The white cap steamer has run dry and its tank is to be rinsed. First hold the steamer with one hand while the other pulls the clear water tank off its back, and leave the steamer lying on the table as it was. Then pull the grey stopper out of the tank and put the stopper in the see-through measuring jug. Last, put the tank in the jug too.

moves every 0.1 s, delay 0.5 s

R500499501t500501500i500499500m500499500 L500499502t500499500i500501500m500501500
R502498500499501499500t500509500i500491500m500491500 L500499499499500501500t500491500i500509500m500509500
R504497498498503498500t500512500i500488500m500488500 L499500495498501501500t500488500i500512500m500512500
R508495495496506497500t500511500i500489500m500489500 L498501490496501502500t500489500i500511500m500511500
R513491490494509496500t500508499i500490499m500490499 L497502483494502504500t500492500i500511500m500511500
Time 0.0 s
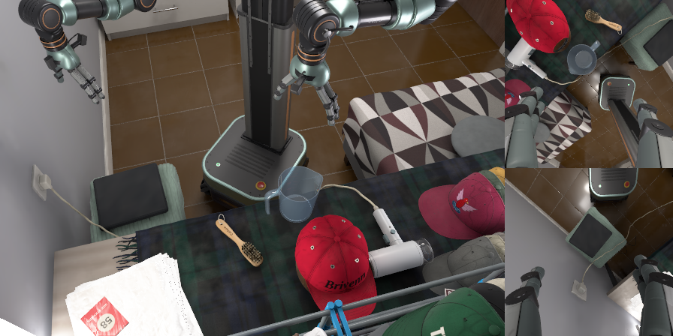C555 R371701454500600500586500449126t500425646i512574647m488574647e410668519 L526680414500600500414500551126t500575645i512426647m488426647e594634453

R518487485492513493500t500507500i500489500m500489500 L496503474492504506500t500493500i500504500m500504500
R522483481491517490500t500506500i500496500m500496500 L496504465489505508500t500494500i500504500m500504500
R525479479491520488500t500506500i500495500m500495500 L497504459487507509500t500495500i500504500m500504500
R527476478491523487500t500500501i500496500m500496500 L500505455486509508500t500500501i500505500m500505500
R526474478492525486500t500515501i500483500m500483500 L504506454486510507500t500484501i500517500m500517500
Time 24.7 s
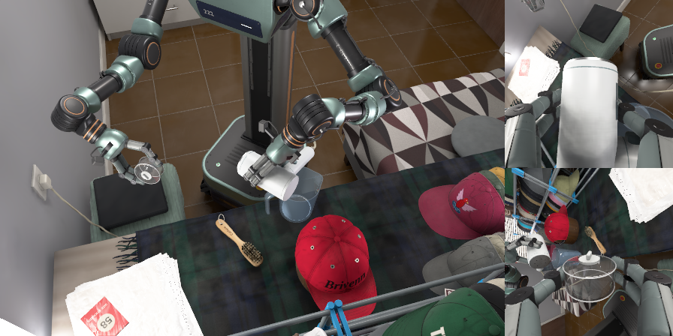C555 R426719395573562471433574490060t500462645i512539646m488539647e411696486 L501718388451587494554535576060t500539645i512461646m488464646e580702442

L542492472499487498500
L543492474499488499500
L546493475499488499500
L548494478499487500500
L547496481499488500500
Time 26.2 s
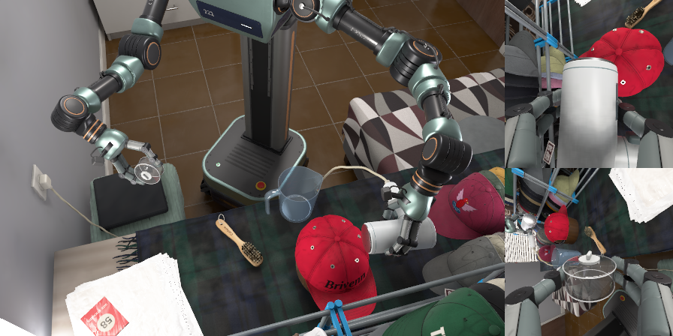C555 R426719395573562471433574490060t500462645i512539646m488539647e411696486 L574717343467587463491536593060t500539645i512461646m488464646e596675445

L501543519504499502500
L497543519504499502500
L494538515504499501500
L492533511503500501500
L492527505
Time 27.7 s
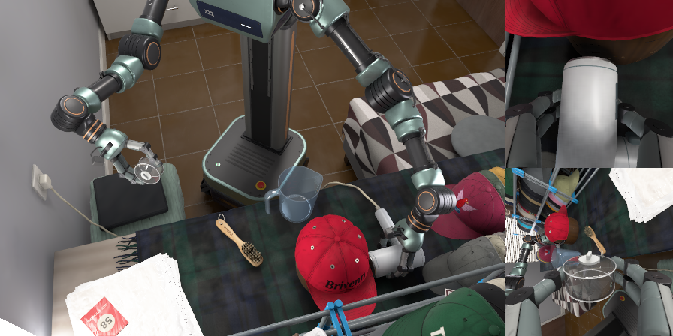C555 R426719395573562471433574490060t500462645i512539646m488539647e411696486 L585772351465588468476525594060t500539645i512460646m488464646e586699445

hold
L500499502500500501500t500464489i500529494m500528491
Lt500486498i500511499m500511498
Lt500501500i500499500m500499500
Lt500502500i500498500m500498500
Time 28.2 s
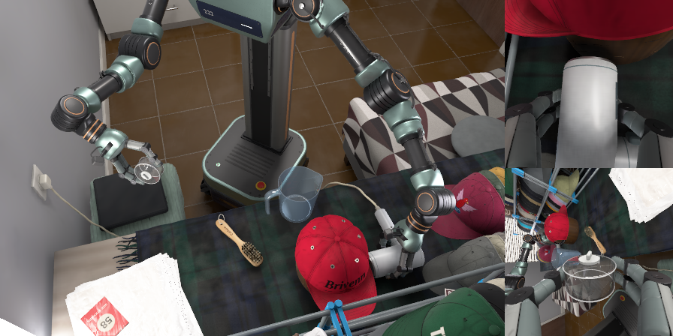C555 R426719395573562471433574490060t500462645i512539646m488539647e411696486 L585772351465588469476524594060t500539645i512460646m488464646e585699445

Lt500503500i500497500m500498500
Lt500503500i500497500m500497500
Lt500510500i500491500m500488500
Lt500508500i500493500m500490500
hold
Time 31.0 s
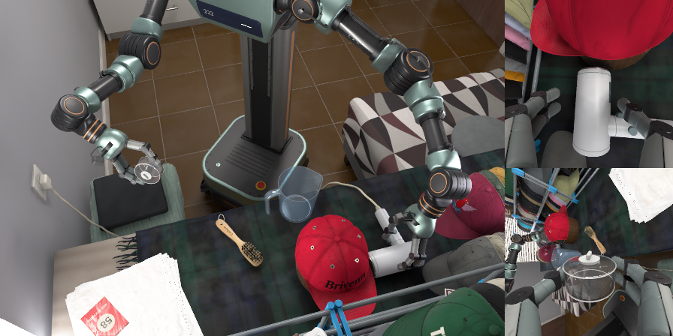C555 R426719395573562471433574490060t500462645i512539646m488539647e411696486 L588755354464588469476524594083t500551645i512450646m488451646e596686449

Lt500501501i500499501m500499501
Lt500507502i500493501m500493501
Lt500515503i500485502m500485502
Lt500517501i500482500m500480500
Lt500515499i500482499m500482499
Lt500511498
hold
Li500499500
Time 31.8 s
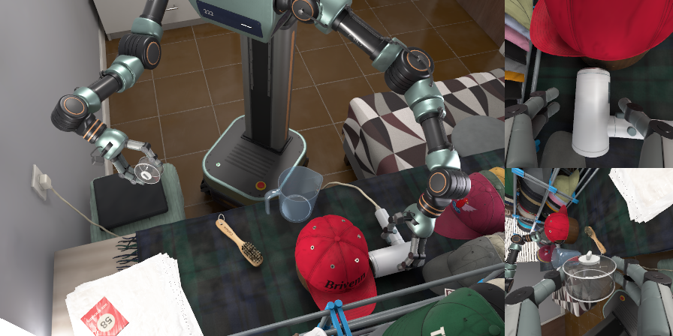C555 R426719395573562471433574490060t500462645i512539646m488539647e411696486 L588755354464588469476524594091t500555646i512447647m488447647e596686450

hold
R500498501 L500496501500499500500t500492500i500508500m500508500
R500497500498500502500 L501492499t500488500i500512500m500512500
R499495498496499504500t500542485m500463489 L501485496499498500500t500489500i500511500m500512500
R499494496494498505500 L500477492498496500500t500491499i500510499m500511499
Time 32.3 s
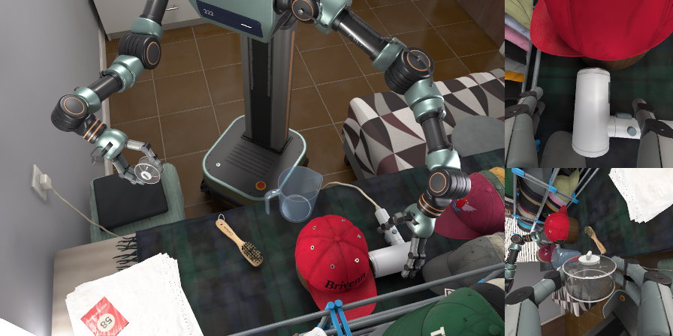C555 R426719395573562471433574490060t500462645i512539646m488539647e411696486 L588755354464588469476524594126t500575646i512426647m488426647e596686450

R498492493491497508500 L499467488498495501500t500493500i500511500m500511500
R497492491489496510500 L496458486499493502500t500494500i500511500m500511500
R497492490488495512500 L492453486500492503500t500494500i500512500m500512500
R497493491488494512500 L484453488500492504500t500493500i500511498m500512497
R496495492487493512500 L476456492501492504500t500493500i500511494m500512493
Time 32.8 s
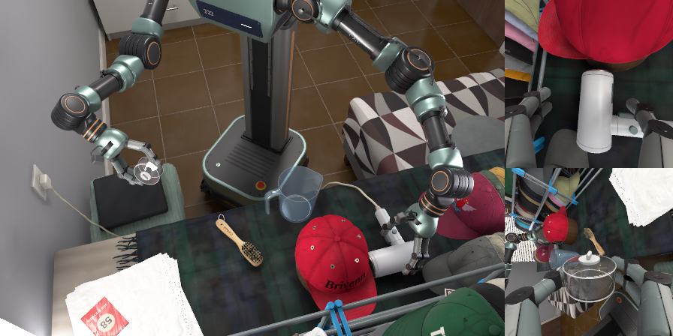C555 R426718393571564469430571486060t500462645i512539646m488539647e412695486 L588751352465588467473524593108t500564646i512438647m488438647e596685449

R494497493487492512500 L468461498503492505500t500492500i500512488m500513486
R494500494488492512500 L462469503505493506500t500492498i500512486m500512487
R495502494488491512500 L456475507506493506500t500491495i500511490m500510491
R495506495488491511500 L452482510506494506500t500491491i500503494m500503496
R495508496489490510500 L451489513506496506500t500490488i500503498m500502499
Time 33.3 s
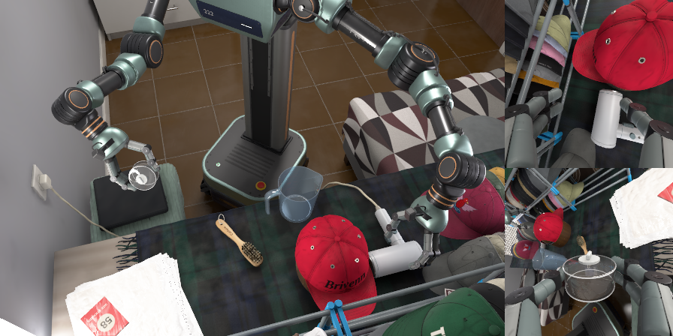C555 R424714387560569460420548463060t500462645i512539646m488539647e414693484 L581726343466586462458522588078t500552646i512457645m488458644e596678445

R495509497489489510500 L449493515507496506500t500489488i500503499m500502499
R495511498489489510500 L449495517507496506500t500490492m500502500
R496514498488489510500 L449498519507497506500t500493500i500504499m500505499
R497515498488489509500 L450500520507497505500t500506504i500501500m500501500
R498516499488488509500 L449500521507496506500t500502499
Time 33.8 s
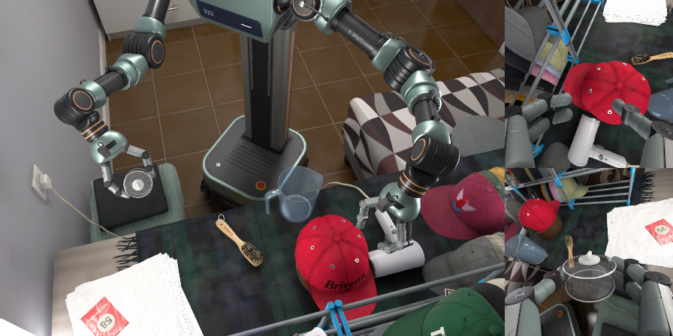C555 R421717383553571454422520441060t500462645i512539646m488539647e415694484 L557715345461586466446508584050t500538637i512470631m488471631e592681442

R498516499488488509500 L451501522507496506500t500500497
R499517499488489508500 L452502522507496506500
R499516499488489508500 L451501522507495507500t500497499
R500515499488490507500 L450501521508495508500t500497500
R500512499490492506500 L451501520508495508500t500498500
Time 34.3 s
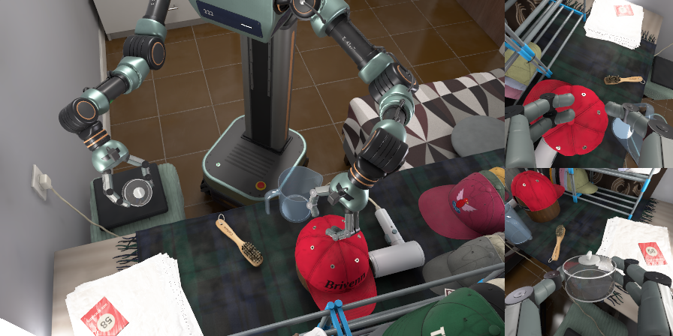C555 R419724381551570449433495426060t500462645i512539646m488539647e415696485 L531714353455585474441493580041t500532633i512474630m488474630e585690439

R501510500493494505500 L450501519509494509500
R501505500495496503500 L449501517510493509500
R501502501497498501500 L448502515510493509500
R500500502 L448502513511493509500
L449503511512493508500
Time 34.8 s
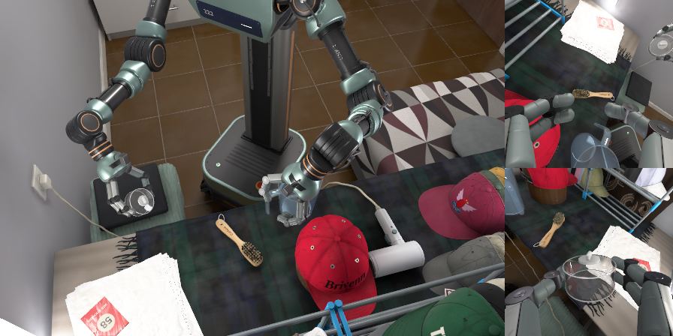C555 R419734379552565445454467418060t500462645i512539646m488539647e414699487 L501716364445581481435472571038t500528630i512473630m488474630e569705436

L448504509513493507500
L447505508513493507500
L449507507512494505500
L450508508512496503500
L450509509512497502500
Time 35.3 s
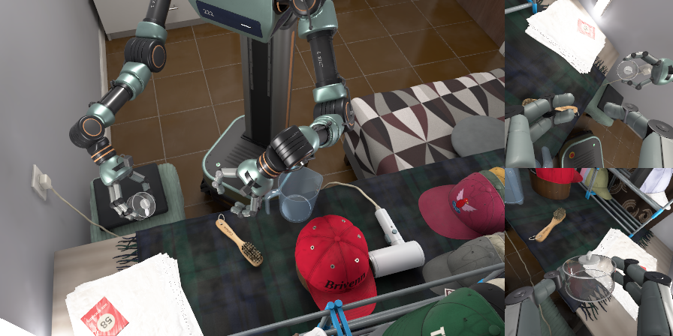C555 R419736378553563443458462418060t500462645i512539646m488539647e414700487 L475717370434574488434450556038t500528630i512473630m488474630e551714436

L454510509511498501500
L463509509508499501500
L473506508506499500500
L482504506504500500500
L490501504502500500500
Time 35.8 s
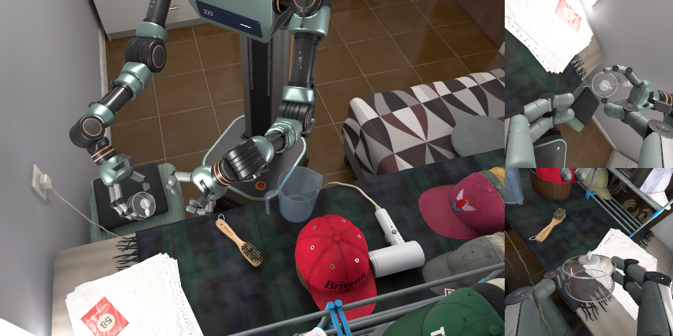C555 R419736378553563443458462418060t500462645i512539646m488539647e415700487 L446722374428569499435432534038t500528630i512473630m488474630e524717437

hold
L500499501
hold
hold
hold
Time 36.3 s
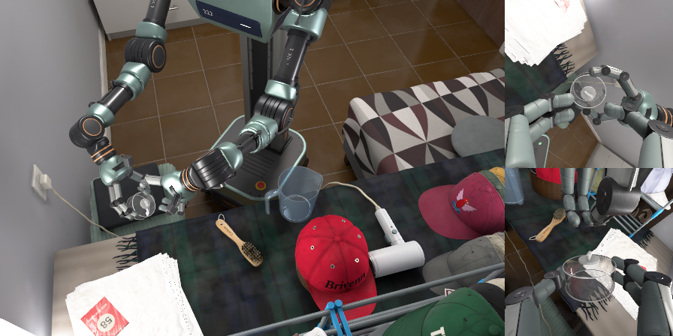C555 R419736378553563443458462418060t500462645i512539646m488539647e415700487 L429726377427568507435428524038t500528630i512473630m488474630e508713439

hold
L501499500
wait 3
L499501502
L497503502
L493506503500501499500
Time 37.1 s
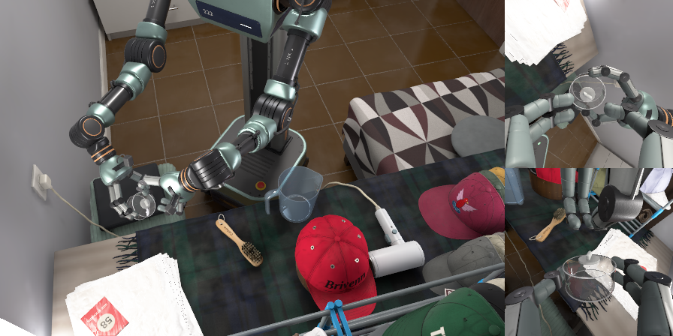C555 R419736378553563443458462418060t500462645i512539646m488539647e415700487 L429726377427568507435428524038t500528630i512473630m488474630e508713439

L490509503
L489511504
L489511504
L491509503
L493505502
L496503502
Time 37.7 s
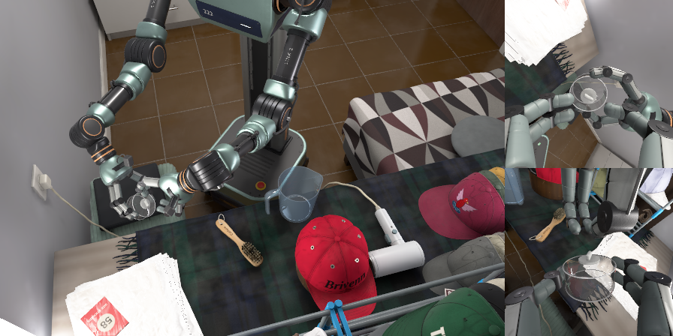C555 R419736378553563443458462418060t500462645i512539646m488539647e415700487 L428728377428569507435428524038t500528630i512473630m488474630e507713439

L498501502
hold
hold
Lt500495500i500505500m500505500
hold
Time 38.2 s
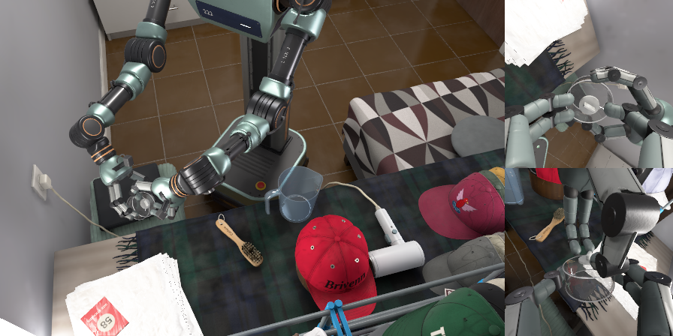C555 R419736378553563443458462418060t500462645i512539646m488539647e415700487 L422734378428569508435428524038t500528630i512473630m488474630e504713440

hold
Lt500497500i500505500m500505500
Li500505500m500505500
Lt500498500
Lt500497500i500505500m500505500
Lt500496500i500505500m500504500
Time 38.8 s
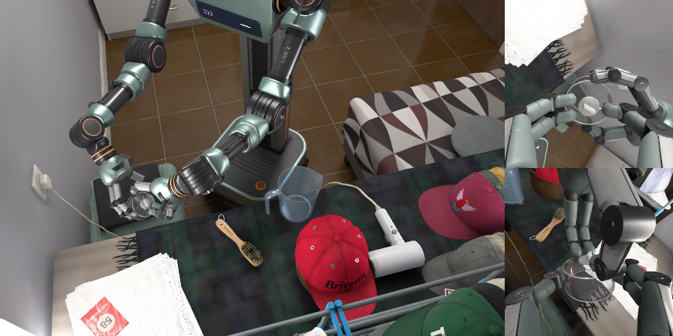C555 R419736378553563443458462418060t500462645i512539646m488539647e415700487 L422734378428569508434429524030t500524630i512477630m488477630e503713440

Lt500496500m500504500
Lt500501500i500502501m500502501
Lt500498498i500502499m500502499
Lt500496498i500503499m500503499
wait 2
L500499501
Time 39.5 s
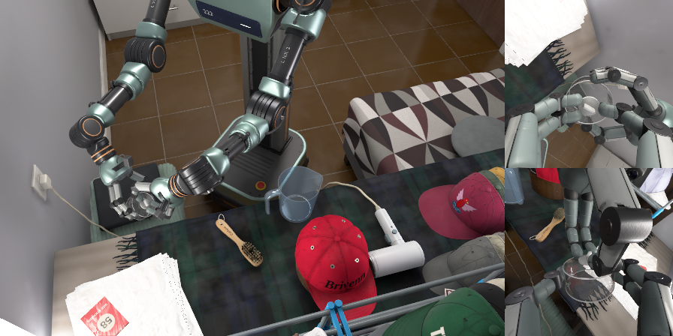C555 R419736378553563443458462418060t500462645i512539646m488539647e415700487 L422734378428569508434428524020t500521630i512484631m488484631e503713440

L502498501
L504495501
L506493501
L508491500
R498500502500500501500 L510489500t500496499i500504498m500504498
L511488500
L511489500500501500500t500495498i500505498m500505498
R500499502 L509491499
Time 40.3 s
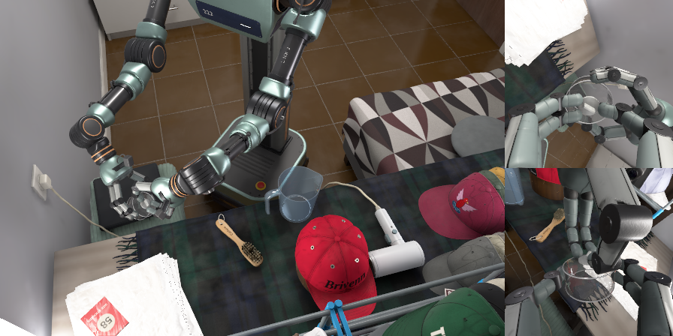C555 R419736378553563443458462418060t500462645i512539646m488539647e415700487 L423733378428569508435428524019t500520629i512484631m488484631e504713440

L506492500t500493497i500506498m500505498
hold
Lt500492496m500506498
hold
Lt500491494i500506497m500506497
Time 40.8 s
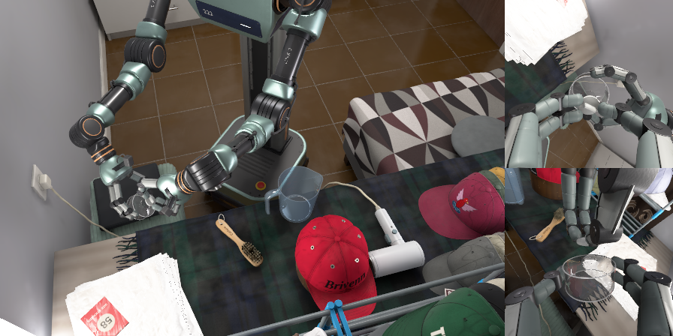C555 R419736378553563444458461418060t500462645i512538646m488539646e415700487 L428729377428569508435429525018t500520630i512485631m488485631e507713439

L501499501
L504499502498500500500t500489494i500507497m500507497
L509500502497501499500
L517501502494503497500
L525502502491504495500t500488492i500508496m500508496
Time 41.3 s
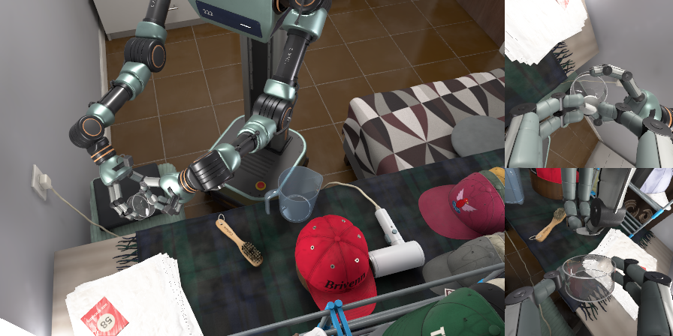C555 R419736378553563444458461418060t500462645i512538646m488539646e415700487 L429727377428569508435428525017t500520631i512486631m488486631e508713438

L532502503488504494500
L538501503486505493500
L541500502484505493500t500486492i500509496m500509496
L541499502484505493500
L543498503484505491500t500485490m500509495
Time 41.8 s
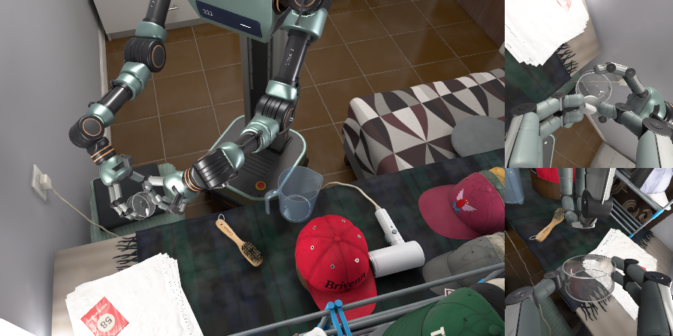C555 R419736378553563444458461418060t500462645i512538646m488539646e415700487 L435728377430572505433433532017t500520631i512486630m488486630e512716440

L541497503485505491500i500510495m500510495
L540497503485506491500
L540497504486506490500t500484489i500511495
L541497506486506489500
L539498507487506488500t500483488m500511495
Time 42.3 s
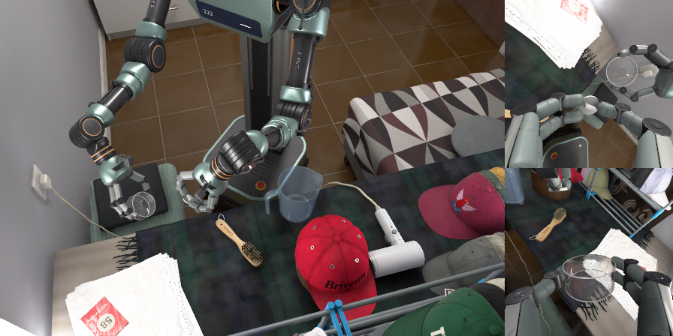C555 R419736378553563444458461418060t500462645i512538646m488539646e414700487 L454729378440579491429452552017t500520631i512486630m488486630e524723443

L540499508489507487500
L540500509490508486500t500482487i500512494m500512494
L538501510492508486500
L539502512493508485500
L539503513495507484500t500481486i500513494m500513494
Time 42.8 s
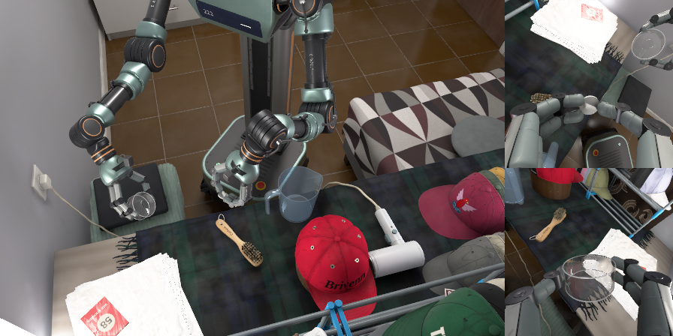C555 R419736378553563444458461418060t500462645i512538646m488539646e414700487 L477728380453585474429482569017t500520631i512486630m488486630e544725446

L539504513497507483500t500480485
L537504512500507483500
L537505512501506483500t500479483m500513493
L532504511501504486500
L525503509501503489500t500478483i500514494m500514493
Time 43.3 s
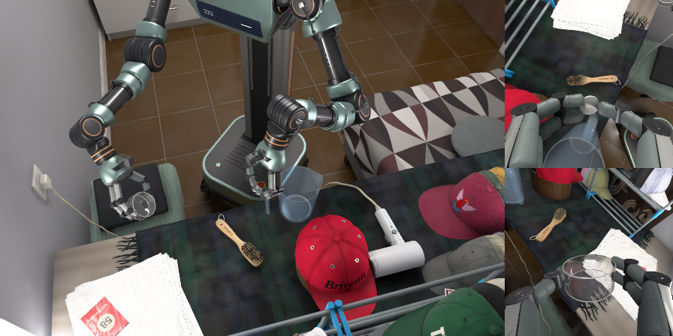C555 R419736378553563444458461418060t500462645i512538646m488539646e414700487 L501729386475590464441516580016t500520631i512486630m488486630e571717450

L518501507501502492500
L511500505501502494500t500478482i500515493
L505500503501501497500t500477480m500515492
hold
hold
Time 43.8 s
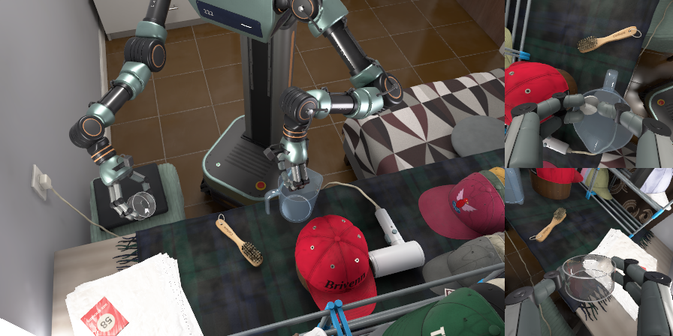C555 R419736378553563444458461418060t500462645i512538646m488539646e414700487 L519732391496594465456530585016t500520631i512486630m488486630e585706451

L500502501t500476480i500516492m500516492
L500507500
L500514500t500476478i500517491m500517491
L499518500
L499519501t500475477
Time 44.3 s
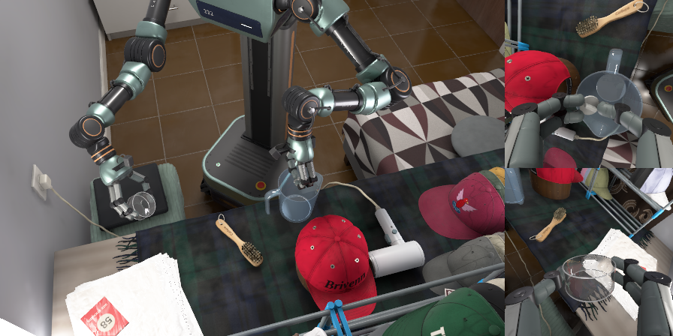C555 R419736378553563444458461418060t500462645i512538646m488539646e414700487 L525733393503594467461532587016t500520631i512487630m488487630e588703451

L500516501
L501511501
L500506501
L500502501
hold
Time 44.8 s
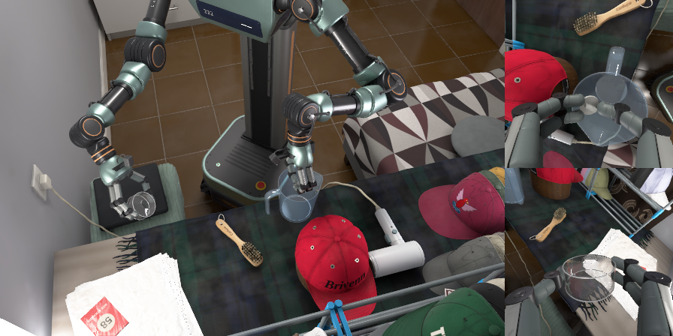C555 R419736378553563444458461418060t500462645i512538646m488539646e414700487 L525739393503594467461531587016t500519632i512487630m488487630e586708454

hold
hold
hold
Lt500475475
L499498502
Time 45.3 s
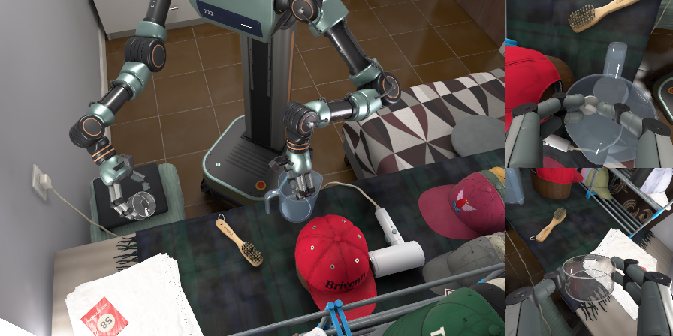C555 R419736378553563444458461418060t500462645i512538646m488539646e414700487 L525745392503594467461532587016t500519632i512487630m488487630e584712457

hold
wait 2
Lt500485489i500509496m500509496
Lt500500501i500501500m500501500
Lt500502500i500499500m500499500
Lt500503499i500497500m500497500
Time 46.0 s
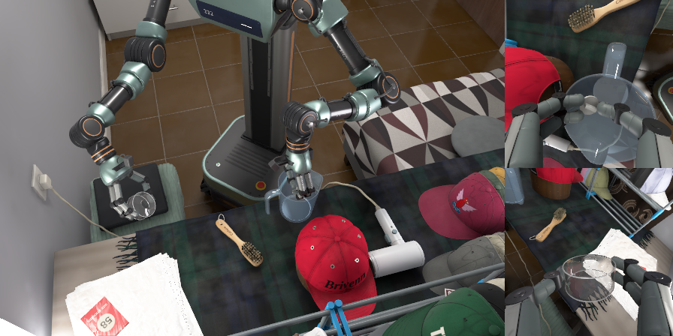C555 R419736378553563444458461418060t500462645i512538646m488539646e414700487 L524744393503594467461532587016t500519631i512486630m488486630e584712457

Lt500503499i500495500m500495500
Lt500507499i500491500m500491500
Lt500505499m500493500
Lt500502499
Lt500499499
Lt500498499
hold
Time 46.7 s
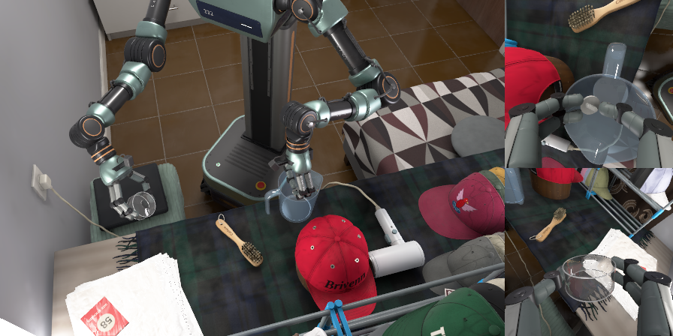C555 R419736378553563444458461418060t500462645i512538646m488539646e414700487 L524744393503594467461532586021t500522631i512484630m488484630e584712457

hold
L500496501t500499500
L500492501
L501485502
L501476502
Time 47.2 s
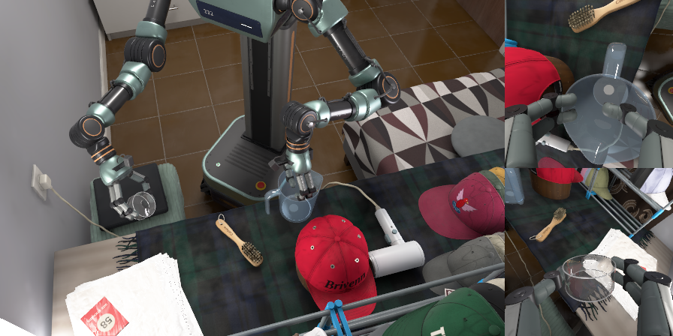C555 R419736378553563444458461418060t500462645i512538646m488539646e414700487 L524744393503594467461532587031t500525629i512477630m488477630e584712457

L500470501
L500469501
L501474502
L501482502
L500489501
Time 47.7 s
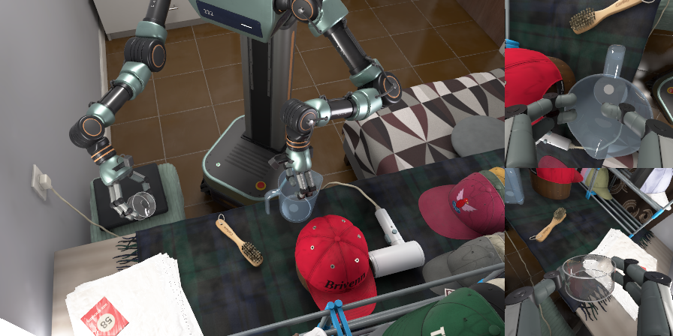C555 R419736378553563444458461418060t500462645i512538646m488539646e414700487 L525740393503594467461532587030t500524629i512477630m488477630e586708454

hold
hold
hold
hold
Li500500501m500499501
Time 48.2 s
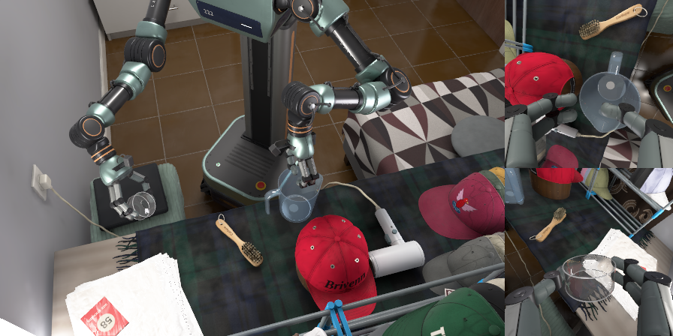C555 R419736378553563444458461418060t500462645i512538646m488539646e414700487 L525728393503594467461532586030t500524629i512477630m488477630e587702449

Lt500506506i500494506m500494506
Lt500519514i500479515m500478515
Lt500538517i500461516m500461516
Lt500539511i500457509m500457509
Lt500532503i500470502m500470502
Lt500518499i500485499m500485499
Lt500508498
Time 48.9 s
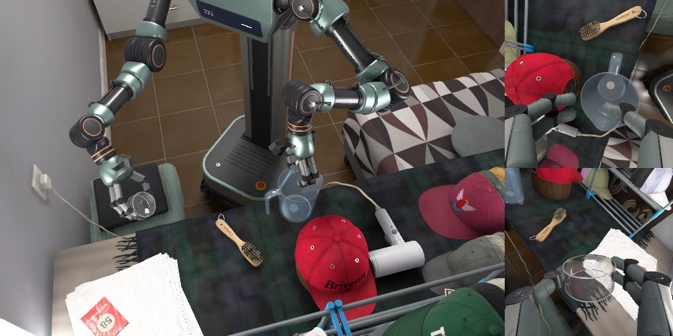C555 R419736378553563444458461418060t500462645i512538646m488539646e414700487 L524727393503594467461532586043t500530636i512470637m488470637e586702448

hold
Lt500496499i500504500m500504500
R500497502501501499500t500542485i500464489 L498498501499500501500t500488500i500512500m500512500
R499496502502502498500 L494496500498501502500t500488500
R499493502504504498500 L488494498496503503500t500489500i500510499m500510499
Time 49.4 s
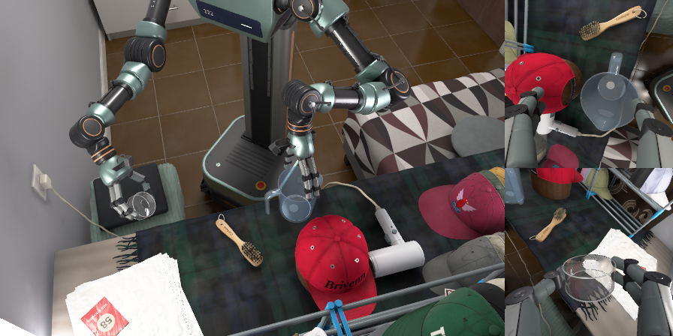C555 R419736378553563444458461418060t500462645i512538646m488539646e414700487 L524727393503594467461532586126t500574646i512426647m488427647e586702448

R498491502507507497500 L482492497495505504500t500493499i500510499m500510499
R499488502509509495500 L475489496493507506500t500495500i500511500m500511500
R499485503510510493500 L469487495492508507500t500495500i500512500m500512500
R499484503511512493500 L463485495492509508500t500494500i500513500m500512500
R500484502511512492500 L461484495492509508500t500493500i500512500m500512500
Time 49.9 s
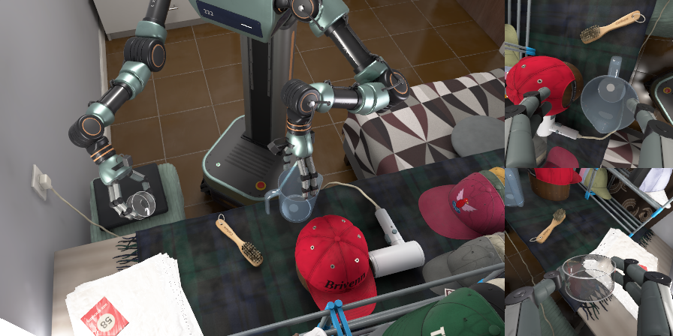C555 R419735378552564444455465418060t500462645i512538646m488539646e414699487 L522726392500593464462533586106t500562646i512438647m488439647e584704448

R501484501511512491500 L458484496493510508500t500492500i500512500m500512500
R502484502511512491500 L457484498494511508500t500491500i500506500m500510500
R503485502510512491500 L457485500495511508500t500491500i500505500m500505500
R504486502509512490500 L458486501496511507500t500491500i500505500m500504500
R504486502509512490500 L457486502497511506500t500491500i500504500
